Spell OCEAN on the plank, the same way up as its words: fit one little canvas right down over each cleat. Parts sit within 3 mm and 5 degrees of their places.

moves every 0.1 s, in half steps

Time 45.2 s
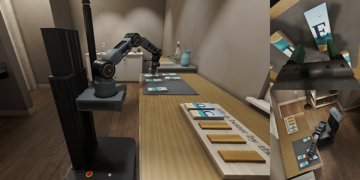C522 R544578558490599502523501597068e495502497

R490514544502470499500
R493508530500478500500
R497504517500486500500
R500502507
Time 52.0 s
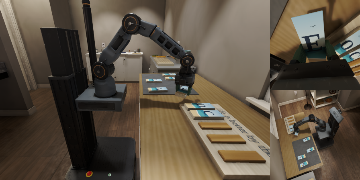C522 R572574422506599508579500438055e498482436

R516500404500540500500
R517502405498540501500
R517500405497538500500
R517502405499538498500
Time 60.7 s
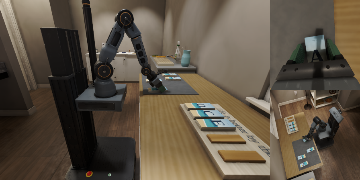C522 R551587473564576505508500400068e484473459

R500500500500500500460
R500500500500500500460
R500500500500500500460
R499500498500500500490
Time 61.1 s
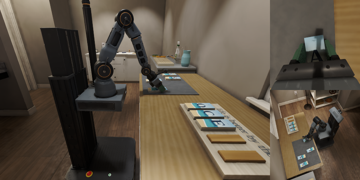C522 R551587473564576505508500400055e484473459

R499500498500500500490
R500500500500500500490
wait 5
R500492500502498499500
R500482500502500496500
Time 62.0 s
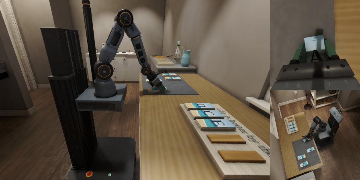C522 R551586473565576506509501400055e484473459

R502468499502500493500
R502456499503500490500
R503450490503502490500
R507450480501504492500
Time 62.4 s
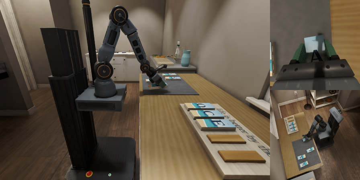C522 R552577472569572507508502400055e477470456

R515456459498506497500
R521464440497508502500
R525476419498512507500
R529490401498516511500
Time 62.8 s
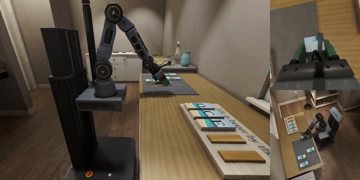C522 R556571459568573501501501400055e471468452

R531498390498518511500
R531502387498518511500
R530504396498516511500
R528504403500514510500
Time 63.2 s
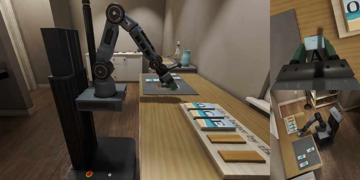C522 R563571437561579493489500401055e475469446

R524504411500510510500
R521504420500508507500
R518504427501506504500
R520502423501506504500
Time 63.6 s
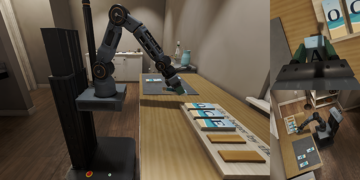C522 R568571421557582490484500401055e481471441

R527502408504506505500
R531502397504506505500
R534502391504504505500
R532500392
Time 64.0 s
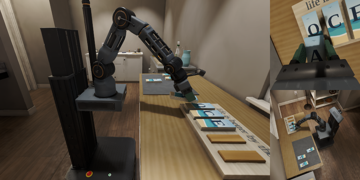C522 R575571400554584491481502402055e487476432

R534500391501502502500
R535500392503500500500
R535502392502496499500
R533504394499494496500
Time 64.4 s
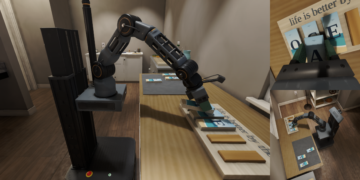C522 R583572377554584493482503402055e494485421

R535506392500494493500
R536506394498492491500
R535508395497490490500
R532506402494488489500
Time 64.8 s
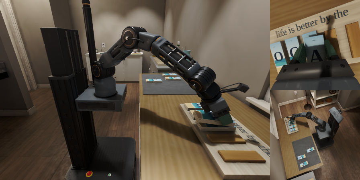C522 R590573356559581496489503401055e500498408

R528506417494486489500
R524504438496486491500
R515502459497490492500
R508500477496494495500
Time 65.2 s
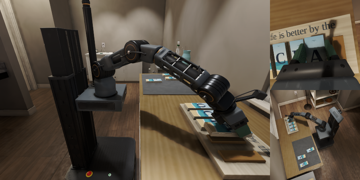C522 R594574344564577499498501400055e503512399

R506500491
hold
hold
hold
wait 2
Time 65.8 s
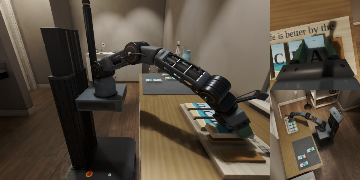C522 R595574343564577499499500400055e503514399

hold
R498502501502500499500
R500506500
R500512500
R500518500499500498500
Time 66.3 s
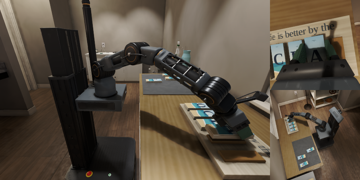C522 R595575343564577500499501400055e503514398

R498522501
R500524500
R500524500
R500522500
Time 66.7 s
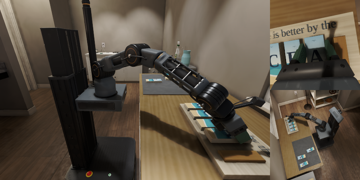C522 R595580343565576499499500400055e504516398

R500514500
R500510500
hold
R498502501
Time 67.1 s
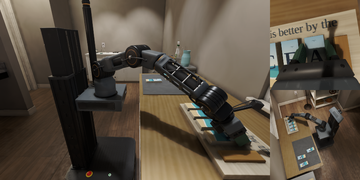C522 R595582343565576499499500400055e504517398

hold
hold
R500502500500500500510
R500502500500500500506
hold
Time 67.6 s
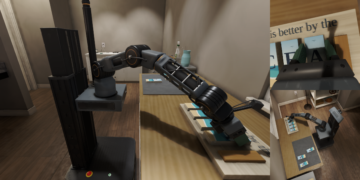C522 R595582343565576499498500400055e504517398

hold
hold
R500492500
R500484500
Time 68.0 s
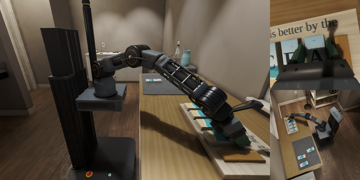C522 R595582343565576499498500400061e504517398

R500474500499500498500
R501468502498500497500
R502462509498500494500
R501460522499502496507
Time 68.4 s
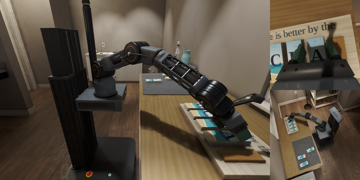C522 R595576344567575498498499400061e503512399

R501462542501502494500
R501468562504504495500
R499480583506504495500
R499490600508502497500
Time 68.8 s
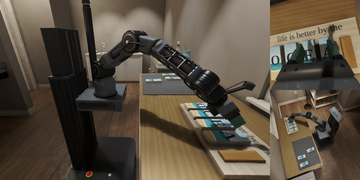C522 R595570356569572498496501400068e500500406

R500498612507500500500
R499500613
R497500614503500500500
R498500616503498500500
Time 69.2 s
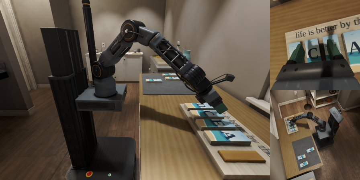C522 R594569379570572500495505400068e498490417

R500500614
R499500613
R497500614498496501500
R497500614497496502500
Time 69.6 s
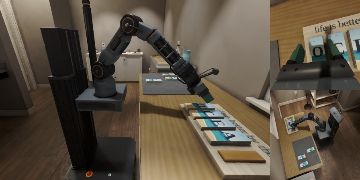C522 R593569403570572501497505400068e496483428

R499500613497494502500
R499500613497494502500
R497500614495494504500
R497500614494494502500
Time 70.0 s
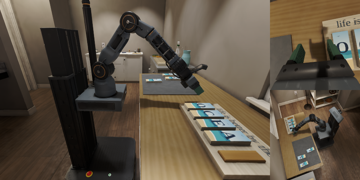C522 R592569427568573502500502400068e495479439

R499500613494492499500
R499500613494492499500
R499500613494492499500
R500500614495492496500
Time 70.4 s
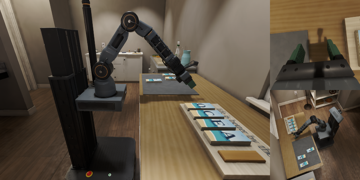C522 R592569450568573502505497400068e494478449

R500500614495492496500
R500498614495492494500
R500498614497492492500
R500498614497492492500
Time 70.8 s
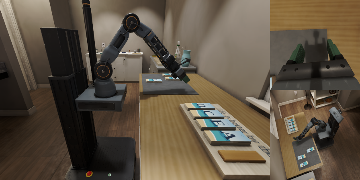C522 R591569474571570503511494401068e494479458

R500498614497492492500
R500498614496494491500
R500498614496494491500
R500498614497496492500
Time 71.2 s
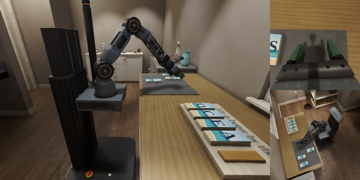C522 R591569498575566504514490402068e494482469

R499498613500496493500
R499500613500498493500
R499500613500498493500
R498500616500500493500
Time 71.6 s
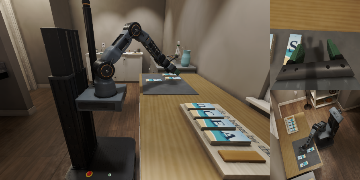C522 R590569522578562505515488402068e495488480

R500504614501502492500
R499510613502502493500
R499516613504502495500
R499518613506504495500
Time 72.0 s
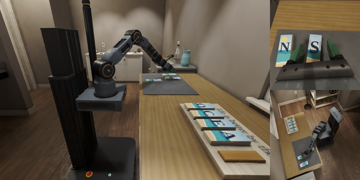C522 R589571545581559504513489401068e497499493

R499522610509506496500
R498522606509506496500
R499520593510508497500
R500516574510508497500
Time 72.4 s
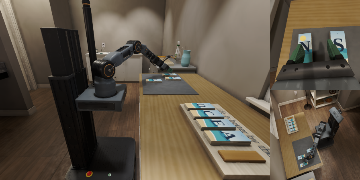C522 R589575567582557503508495400068e497516505

R501512549510506497500
R500508530506504498500
R499504513504502499500
hold
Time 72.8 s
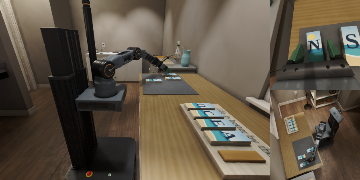C522 R588577575583556503504500400068e497527509

R502498499
hold
hold
hold
R501506502
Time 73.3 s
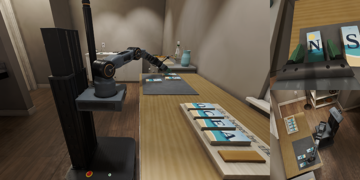C522 R588577575583556504504500400068e497526509

R501512504498498501500
R500520507
R500524507
R498530504
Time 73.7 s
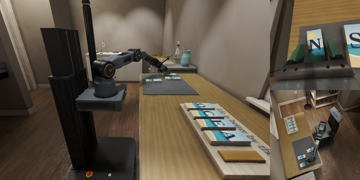C522 R589581576583556504505500400068e497531509

R498528501
R500522500
R502514499
R502508499
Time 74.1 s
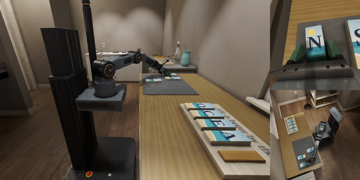C522 R589585576583556504505500400068e498534510

hold
hold
R500500500500500500460
R500500500500500500460
R500500500500500500460
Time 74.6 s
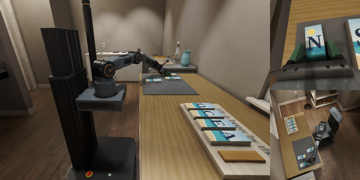C522 R589586576583556504505500400068e498534510

hold
R500498500500498500460
R500498500500498500460
R499500498500500500490
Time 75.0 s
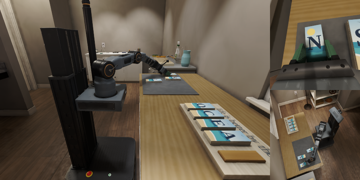C522 R589586576583556505506500400056e498534510

R499500498500502500490
R500500500500500500490
hold
hold
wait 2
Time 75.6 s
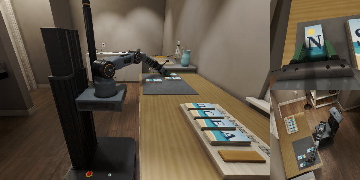C522 R589586576583556505506500400056e498534510

R500490500
R500482500502500499500
R500468500
R499460498500500497500
